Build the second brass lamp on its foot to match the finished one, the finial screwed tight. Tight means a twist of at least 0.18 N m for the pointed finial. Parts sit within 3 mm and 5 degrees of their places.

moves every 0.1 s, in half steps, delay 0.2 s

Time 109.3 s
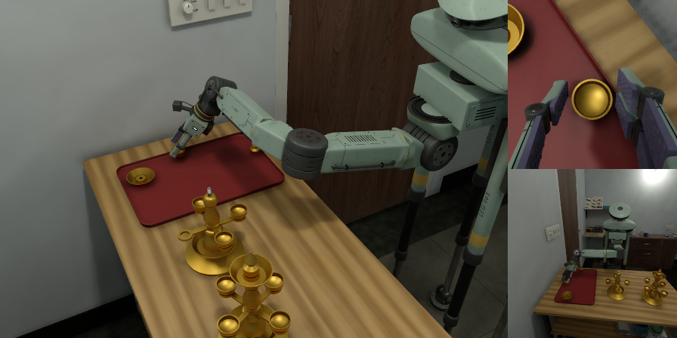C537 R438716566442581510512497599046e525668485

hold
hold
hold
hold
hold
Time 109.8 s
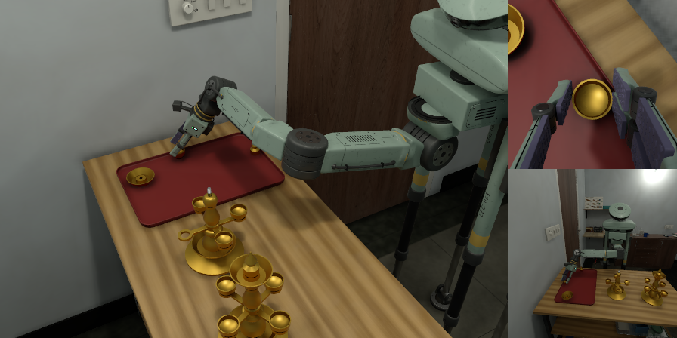C537 R438716566442581510512497599040e525668485

R500486500
R499470497
R501464480500502500500
R501466456500506500500
R502468426501508498500
R501466410501510498500
R500466398499512497500
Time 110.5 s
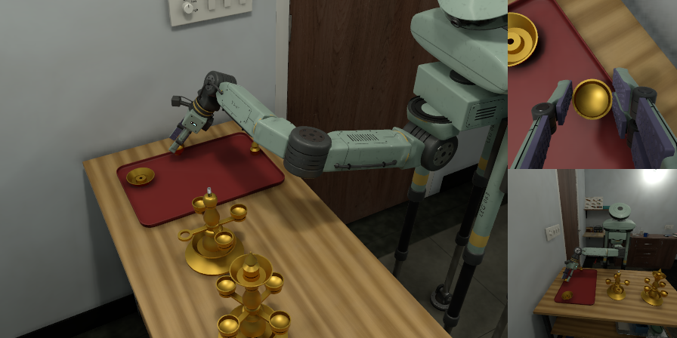C537 R439710562442581511514497599040e527665482

R500468394499514497500
R498468393499514497500
R495468395499514497500
R491466394499516497500
R489468395499518497500
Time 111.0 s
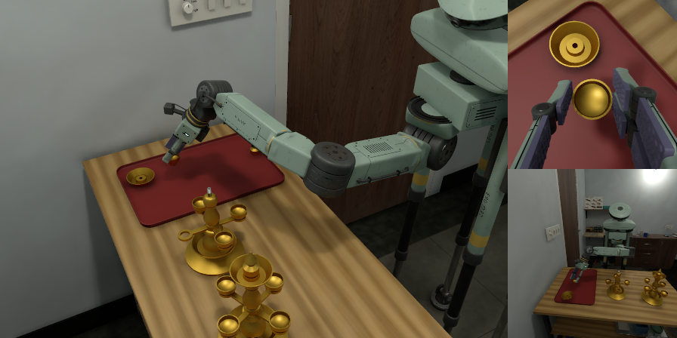C537 R439702537445582517524496597040e537665465

R485468393498522499500
R481468396500524500500
R479470397500528500500
R480472395500530500500
R490476397501530503500
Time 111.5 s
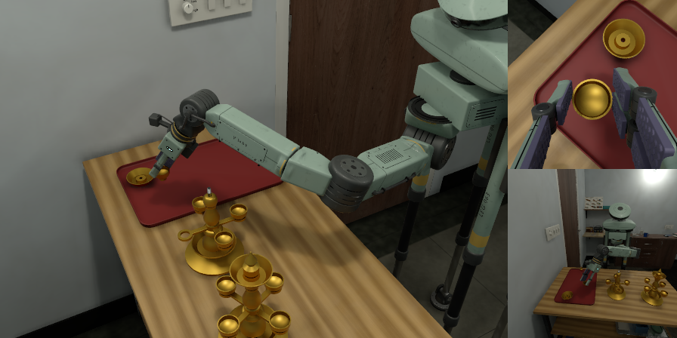C537 R435694510450583526541496591040e544668456

R506480396501530503500
R529486398501526503500
R549492404501522503500
R563498411501518503500
R571502417499514502500
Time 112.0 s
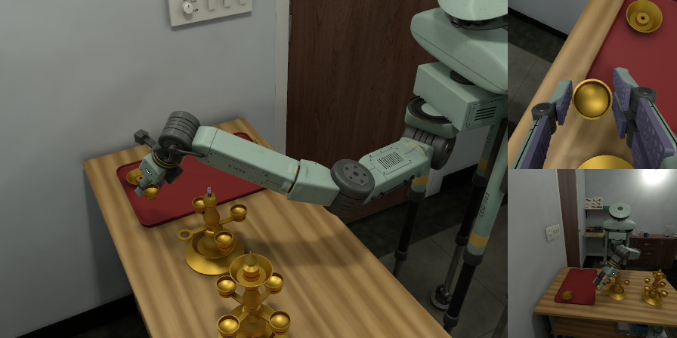C537 R435688483458582539563495577040e545670455

R573504426500510500500
R569506435500508500500
R551512454502506501500
R531514473
R512510488501502498500
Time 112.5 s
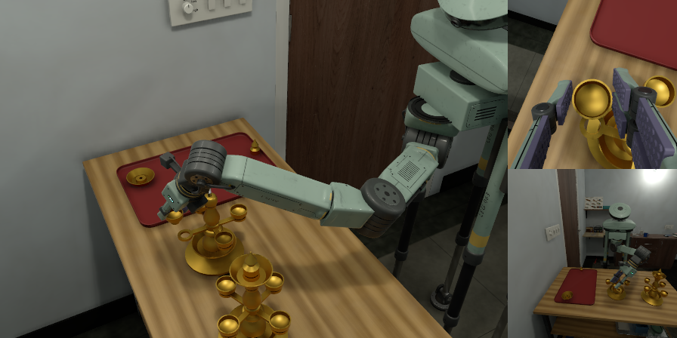C537 R452688462461581544572497570040e559673443

hold
hold
R500500500
R500502500
R502508501
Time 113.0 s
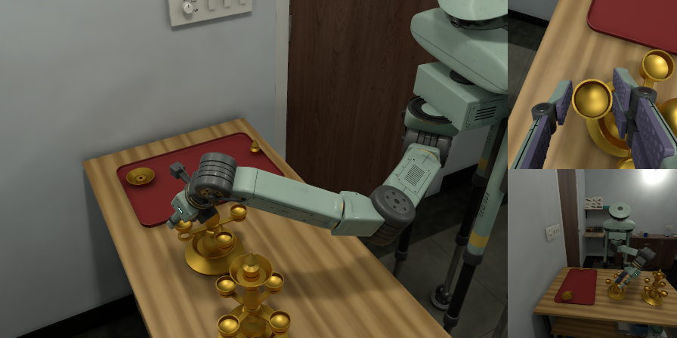C537 R456690458462581545573496568040e562675441

R502514501501500503500
R503518499
R501518498
R500516500
R500512500500500500512
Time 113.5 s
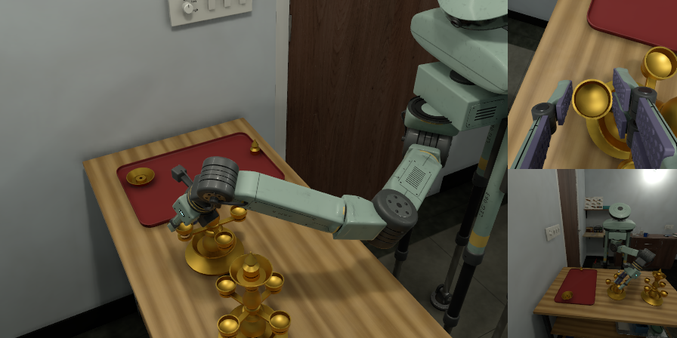C537 R456693458461580546573497568040e563677440

hold
hold
hold
hold
hold
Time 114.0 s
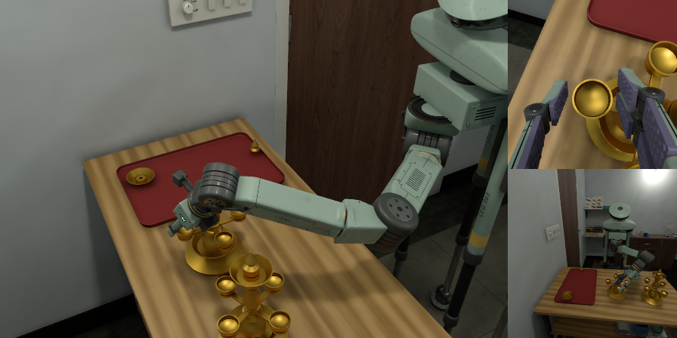C537 R456695458461580546573497568052e564679439

R506488492
R510474485
R501468485500496500500
R480470495498492499500
R446472507497484501500
R418470518498476504540
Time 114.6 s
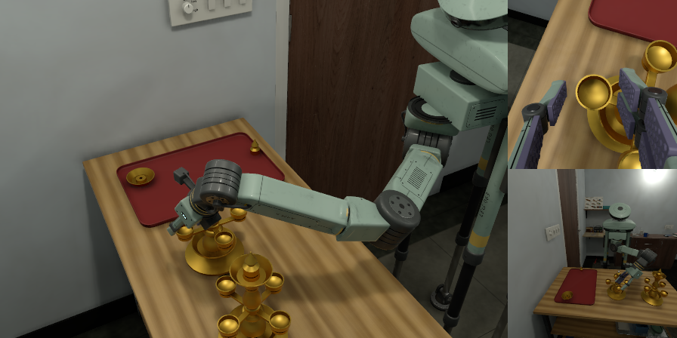C537 R457691456461580545572497569052e564677440

R400470532497470505500
R400474545497466507500
R413482565497464510500
R429488583501464512500
R460500601501466512500
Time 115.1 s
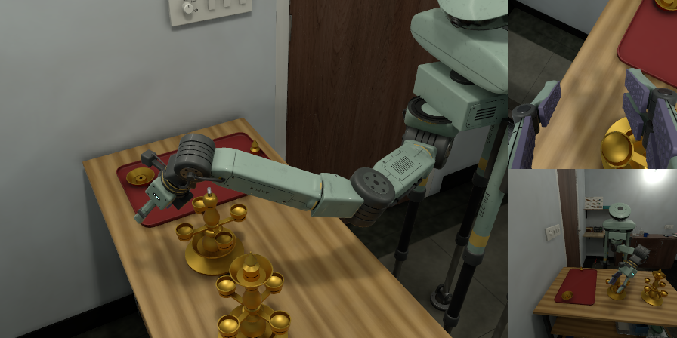C537 R438684462451580535557499582068e552669449

R488510612501470512500e511502490
R512520614504474511500
R519526609504478511500
R520530610504480511500
R518534611505480509500
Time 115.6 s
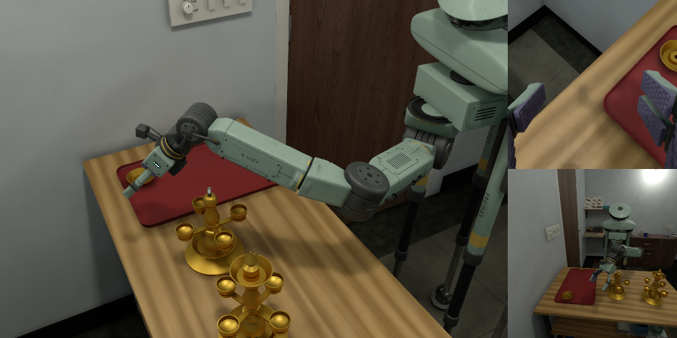C537 R429685487436574519531502595092e551667450

R513540611506478510500
R503542608507476512500
R492544605508476515500e451512541
R483544600508476515500
R475546594510476516500
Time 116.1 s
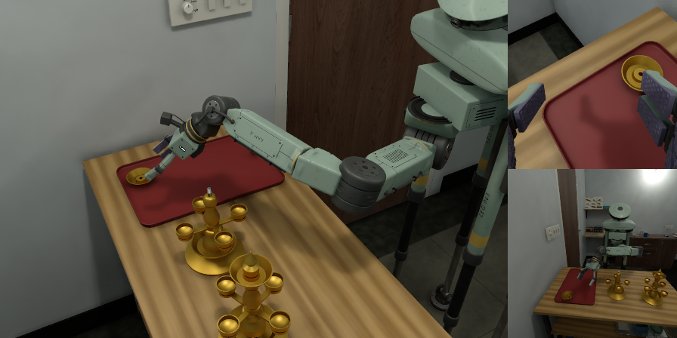C537 R433694515426567508512501599092e548665453

R471542584510476516500
R473538560507482512500
R478526532503490508500
R488514512
hold
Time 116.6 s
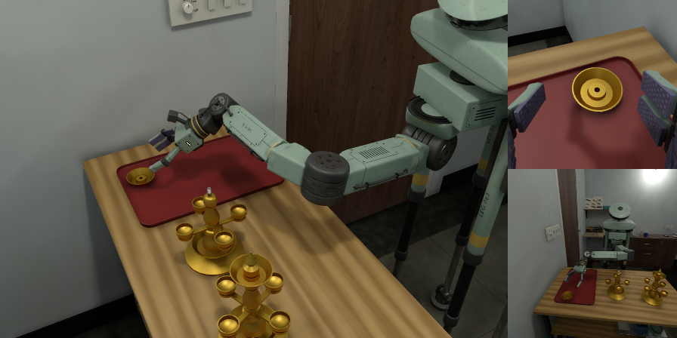C537 R427705537418557497492494599092e534672468

hold
hold
R489512499
R479526499
R465542499
